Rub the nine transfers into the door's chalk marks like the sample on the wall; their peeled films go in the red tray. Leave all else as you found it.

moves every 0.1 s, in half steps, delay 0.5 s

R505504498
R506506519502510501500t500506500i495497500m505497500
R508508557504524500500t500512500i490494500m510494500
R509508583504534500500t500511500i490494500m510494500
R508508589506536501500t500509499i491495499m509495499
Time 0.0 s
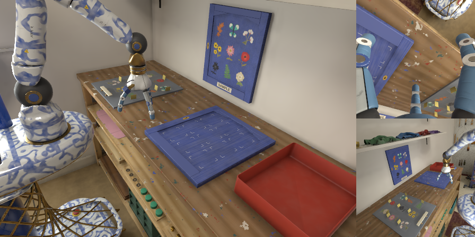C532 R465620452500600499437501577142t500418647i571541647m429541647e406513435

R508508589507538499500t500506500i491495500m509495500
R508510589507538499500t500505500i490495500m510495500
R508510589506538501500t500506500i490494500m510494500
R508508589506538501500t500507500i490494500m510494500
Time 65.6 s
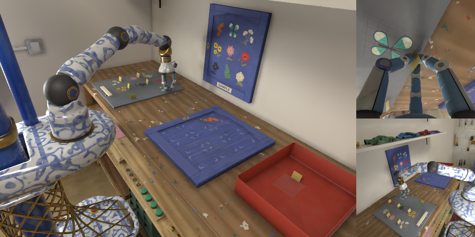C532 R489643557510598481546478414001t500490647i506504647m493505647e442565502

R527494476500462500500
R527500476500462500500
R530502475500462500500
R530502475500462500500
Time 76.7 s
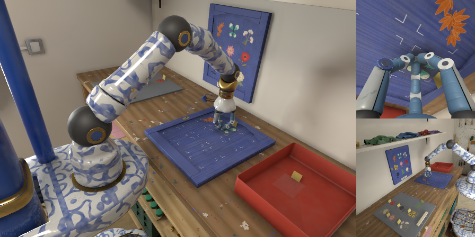C532 R551645459501600499581500559007t500489647i510506647m490506647e498541416

hold
hold
R513486518t500498499i502501500m498501500
R527472538t500492500i507504501m493504501
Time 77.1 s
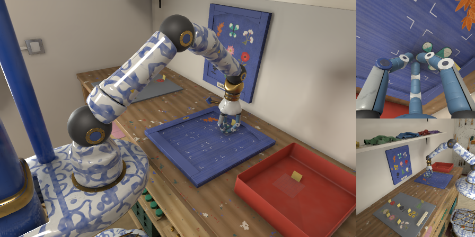C532 R556643453500600499581500559009t500487648i511506647m490506647e499541413

R535468549i507504500
R537474550m495503500
R538484551
R539494549
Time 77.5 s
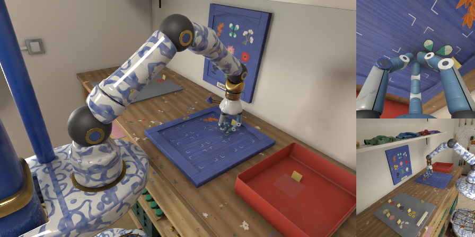C532 R557642454500600499581500559008t500488647i510506646m490506646e499541413

R527502531
hold
hold
hold
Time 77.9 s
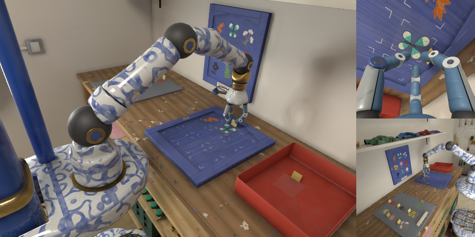C532 R565636466500600499581501559023t500480647i517510646m483510646e503549419

R508518502500496500500
R512536502500492500500
R509544500
R502538496
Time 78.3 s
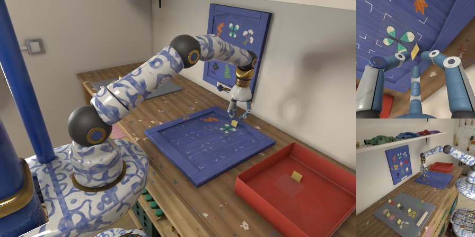C532 R567636469500600499581501559024t500480647i517510646m483510646e505555421

R497524496
hold
hold
hold
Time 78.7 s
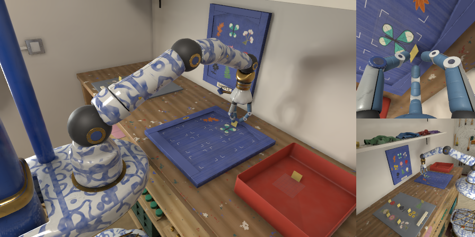C532 R569641469500600499578501562024t500480647i517510646m483510646e507559422

R496502498t500506500i496498500m504498500
R495504497500498500500
Rt500506500i496498500m504498500
Rt500506500i496497500m504497500
Rt500505500i496497500m504497500
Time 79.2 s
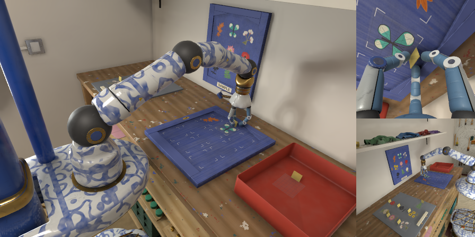C532 R569644469500600499578501562024t500480647i517510646m483510646e507559422

Rt500506500i496497500m504497500
Rt500506500i496497500m504498500
Rt500501500i495497500m505497500
Rt500500499i495497500m505497500
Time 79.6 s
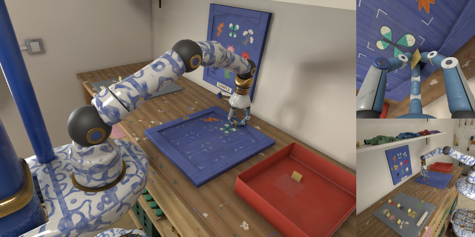C532 R568644468500600499578501563014t500486647i513508646m487508646e507558422

Ri494496499m505496499
R498502499503500499500t500507497i495496496m505497496
R498502499508504490500t500514494i488492491m512492491
R497500496515510481500t500521488i479488483m521488483
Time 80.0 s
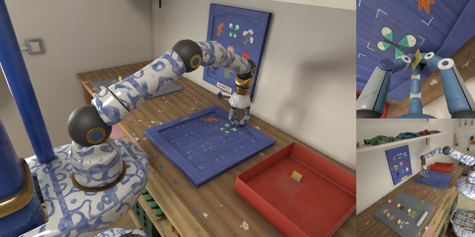C532 R568644468500600499578501563005t500492648i510506647m490506647e507558422

R494498494519508474500t500523485i475485479m525485479
R492498493521504470500t500522486i476484479
R491498495521500470500
R491498495523500471500
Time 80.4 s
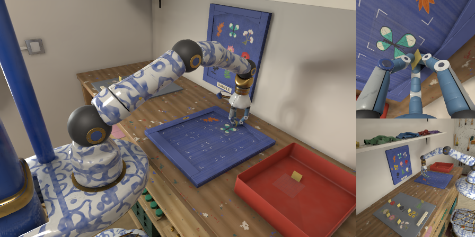C532 R568644468501600500578499562001t500491647i506504647m493505647e506556421

R490500492523500471500m523483480
R490500492522500469500
R490498492522500469500
R490498492521500470500
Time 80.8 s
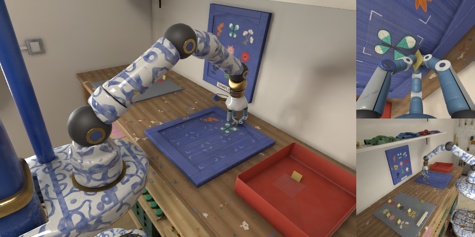C532 R568644468520597513578476557000t500494646i505506646m495506646e499542416

R490500492521500470500
R490502492520500472500
R494502494512500482500
hold
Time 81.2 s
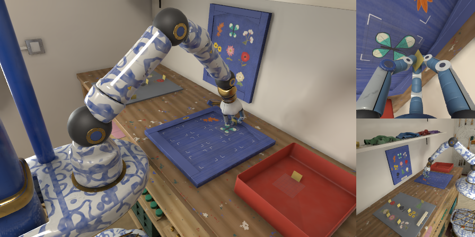C532 R566643467542586529569449551000t500495646i505506646m495506646e493535413

R502502501501500498500
hold
hold
hold
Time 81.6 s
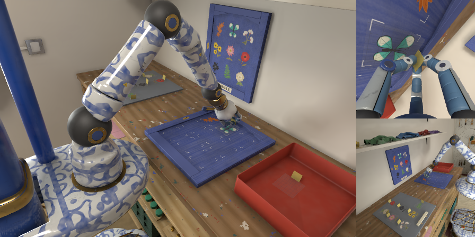C532 R565642466555574539559432544000t500495646i505506646m495506646e489532414

Rt500515491i482487486m518487486
Rt500505497i493495496m507495496
Rt500499500i501500500m499500500
Rt500499500i501500500m499500500
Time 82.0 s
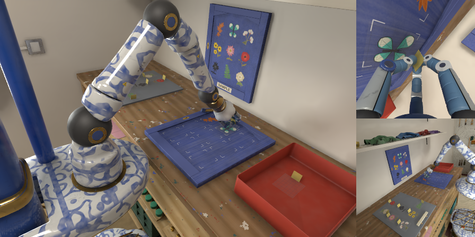C532 R565641465556572540558431543000t500495646i505506646m495506646e489532414

Rt500498500i501500500m499500500
Rt500498500i501500499m499500499
Rt500494500i504501499m496501499
Rt500493500i505500499m494500499
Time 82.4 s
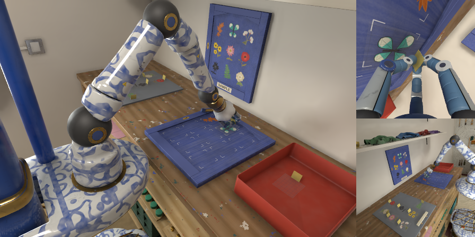C532 R565641465556572540558431543000t500494646i506507647m494507647e489532414

Rt500493501i505500500m494499500
Rt500494501i503499500
hold
Rt500498500i500498499
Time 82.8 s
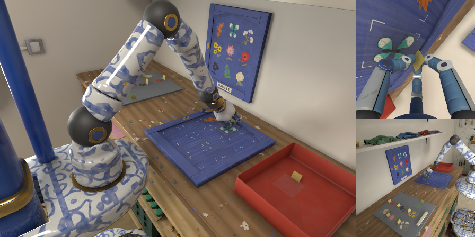C532 R565642466556572540558431543005t500491646i508508647m493508647e489533414

Rt500505498i493495496m507495496
Rt500511496i486491492m514491492
Rt500517492i479487486m521487486
Rt500514493i482488487m519489487
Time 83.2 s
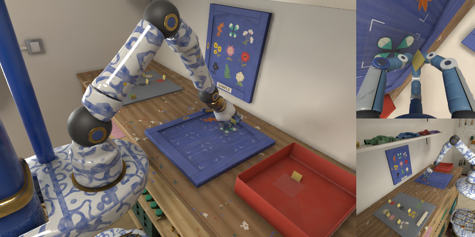C532 R565641466556572540558431543015t500485646i513508647m486508646e489533414

R503502499t500504497i492494493m509494493
R505498496t500489502i508503501m493503501
R504496489498498504500t500479504i519510504m481509504
R503494481494494511500t500479503i520511504m481511504
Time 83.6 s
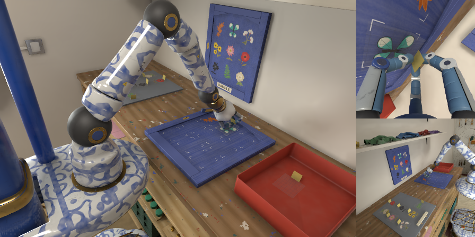C532 R565641466556572540558431543000t500492643i505505643m493505643e489532414

R503494481491488513500
R502494483488482514500t500495500i507504501m493504501
R501496485488478514500
R501494485488478514500
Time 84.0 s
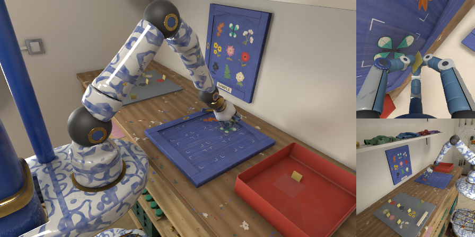C532 R565641465556573540558431544005t500487644i508505642m492505642e490532412

R502494488485476515500t500501500
R500496491485472515500
R500498491483470514500
R500498491483470514500
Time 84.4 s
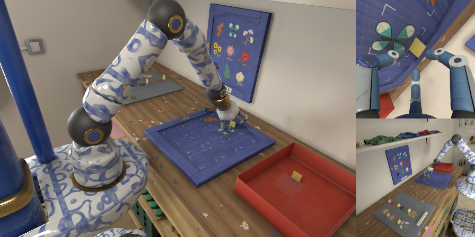C532 R565640461543581539559442556044t500469646i526515646m475515646e495531400

R497500494490472518500
R496504495498472520500
R496506498500470521500
R497508501499470522500
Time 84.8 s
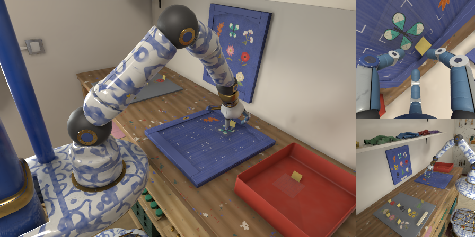C532 R565639458530588537554453570044t500470646i526515646m474515646e502535389

R497508501502472526500
R499510502503474527500
R499512502504476530500
R495512504503476529500
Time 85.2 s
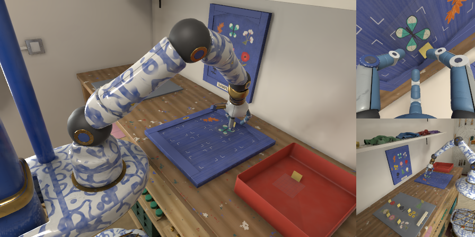C532 R564639457511593535543463583044t500470646i526515646m474515646e510542383

R496510507502476526500
R495508513502478522500
R495510513501480519500
R493510512498480517500
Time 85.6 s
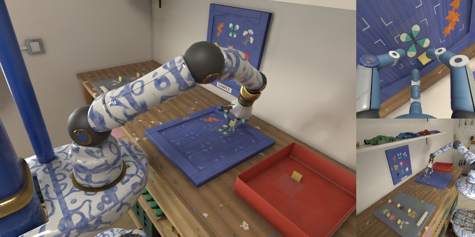C532 R562640457486592536531469590044t500470646i526515646m474515646e518555382

R492508514492478502500
R489506517485476485500
R492504511484480475500
R494504506484486471500
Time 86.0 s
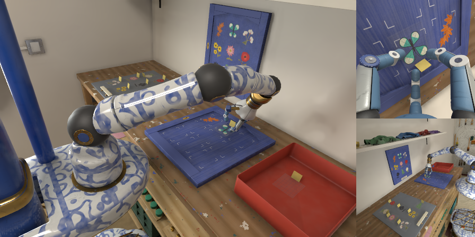C532 R561641459464587533521473594044t500470646i526515646m474515646e523568389

R496506503486490472500
R496506503486490472500
R496508503486492472500
R496508503487492470500
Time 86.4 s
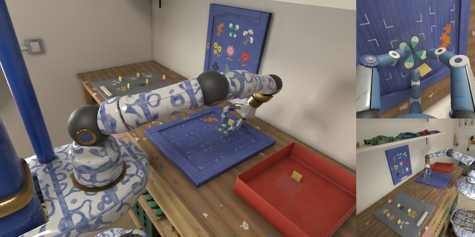C532 R559642462461590521506480598044t500470646i526515646m474515646e522569397

R495506502487494470500e475454509
R495506502488496473500
R496504503493496483500
R497502501497498494500
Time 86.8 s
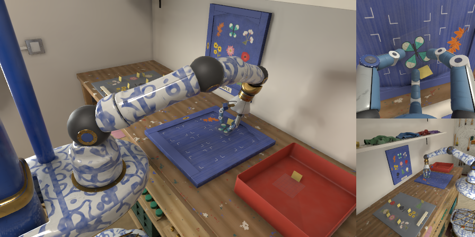C532 R559644462479597509495490599044t500470646i526515646m474515646e518560400

R501502498
hold
R500500500t500502500i498499500m502499500
R500488500t500508500i493496500m507496500
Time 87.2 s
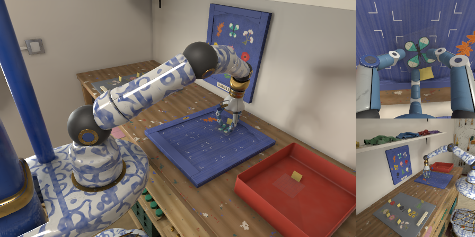C532 R559645462499600500489500599044t500470646i526515646m474515646e514553402

R500474500t500503500i496497499m504498499
R500468500t500514495i482489492m518489492
R500466500t500502500i498499500m503499500
R500466500t500502501i499500502m501500502
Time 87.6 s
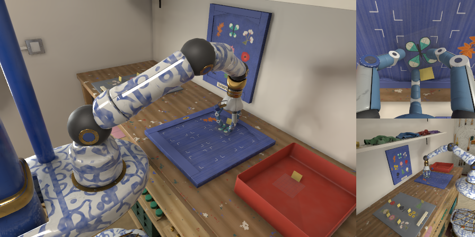C532 R559645462500600499489501599044t500470646i526515646m474515646e513553402

R497468501t500500501i500500501m500500501
R498482499t500516493i481489489m519489489
R500494500t500502499i497498499m503498499
Rt500509496i489494494m511493494
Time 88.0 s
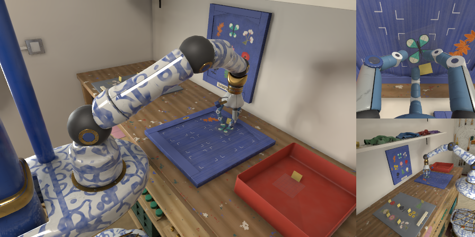C532 R559639462500600499489501599020t500480644i515508643m485508643e512550402

Rt500491505i510507506m489506506
hold
R500506500500504500500i510506505
R499512502498516504500e494500515
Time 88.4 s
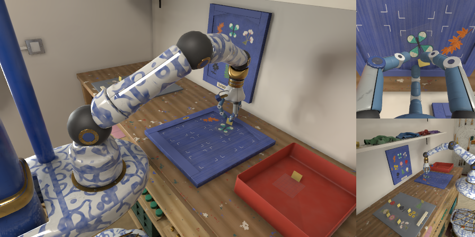C532 R559633462500600499489501599002t500489642i507503640m493504641e511548401

R500520504497530505500e489502533
R502522508494544506500e484504546
R506518515495554504500m500501500e479506555
R511508522497558501500e474504561
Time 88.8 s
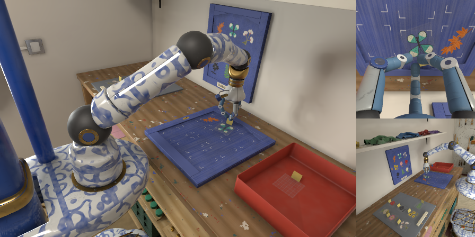C532 R559633462500600499489501599019t500481646i514509645m485508645e511548401

R514496528499558497500e470504559
R514486533501552494500e469502552
R512482532504540493500e472500542
R509484525504526493500e477496529
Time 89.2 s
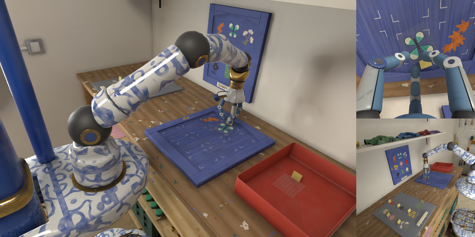C532 R559637464496600497519504598024t500480647i517510646m483509646e508550410

R506490515502514496500e487496516
hold
hold
hold
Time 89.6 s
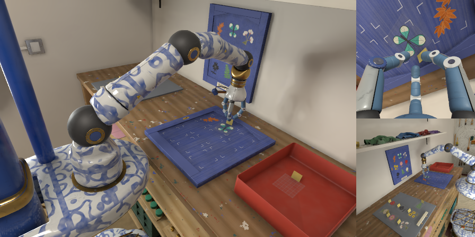C532 R562635469498600498551503586024t500480647i517510646m483510646e503552421

hold
R505522503
R510542503
R508546502
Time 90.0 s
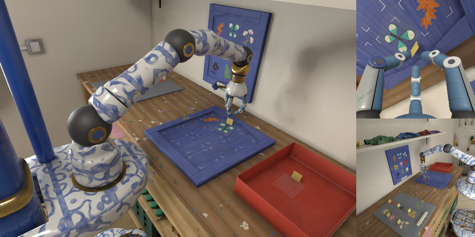C532 R563633472500600500559500581024t500480647i517510646m483510646e501552424

R503538499
R498532499
R497532496
R498520499
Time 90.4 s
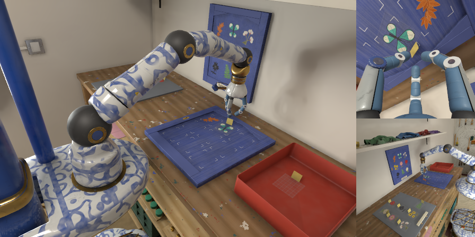C532 R564637473500600500558500581024t500480647i517510646m483510646e502554424

hold
R500502500
hold
Rt500504500i498499500m502499500
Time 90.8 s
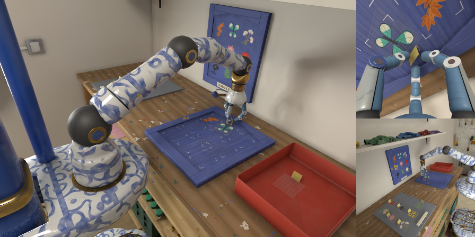C532 R564644472500600500558501581024t500480647i517510646m483510646e504557425

R497500496t500506499i496498500m504498500
R497498494t500506500
Rt500505500i496498500m504497500
Rt500504500i496498500m504497500
Rt500505500i496498500m504497500
Rt500505500i496497500m504498500
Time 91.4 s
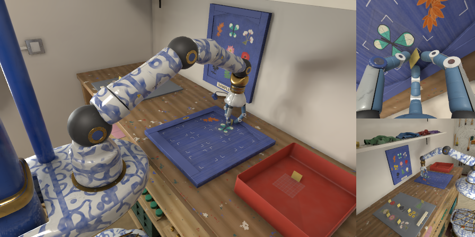C532 R564644472500600500558500581018t500484646i515509646m485509647e504557425

Rt500505500i496497500m504498500
Rt500500499i496497500m505497500
Ri495497500m500499500
Ri495496499m499500499
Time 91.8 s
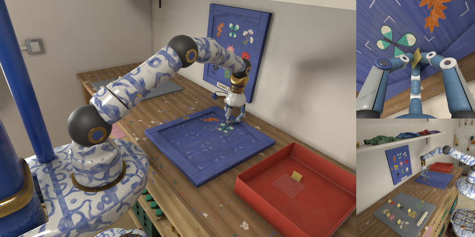C532 R564644472500600500558500581009t500489647i511507647m489506647e503556424

R500502500500502500500t500506498i496497497m505497497
R507502495500514500500t500513495i488492491m514492492
R515502490500528500500t500520490i480488484m523487484
R519504486500536500500t500521487i476485479m525484480
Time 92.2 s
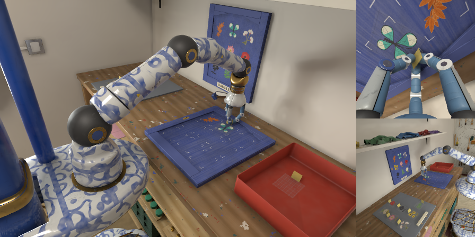C532 R564644472500600500558500581003t500490647i508505647m492505647e503556424

R518504487501536498500
R513502489509528491500t500520487
R505500491515518481500
R499498490519508474500
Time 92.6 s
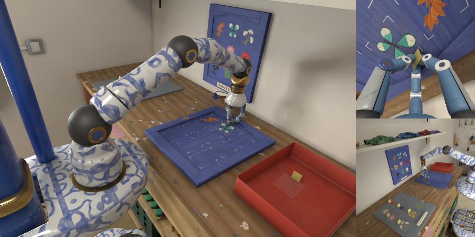C532 R565644471500600500566500575000t500493646i506504646m494505646e504557425

R492498493521504470500
R492498493524502470500
R490498492523500471500
R490500492521500470500
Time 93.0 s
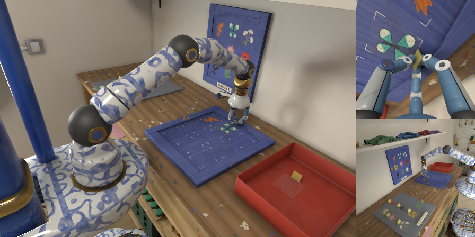C532 R568644468506600505580492560000t500494646i505504646m495505646e502552423

R490500492521500470500
R490498492522500469500
R491498491522500469500
R490498492521500470500
